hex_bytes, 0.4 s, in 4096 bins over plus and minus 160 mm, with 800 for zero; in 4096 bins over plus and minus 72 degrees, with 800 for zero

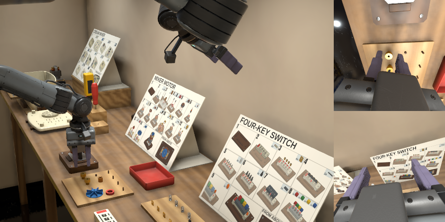R 153 244 1172, 66 65 37, 42 9 -90, 94. L -296 653 1439, -1 100 0, 97 1 22, 32. Base. Camera 720, 0 31 95, 100 0 0

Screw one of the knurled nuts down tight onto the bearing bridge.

80080080080080080000077780D8967FC80281DA93800800800
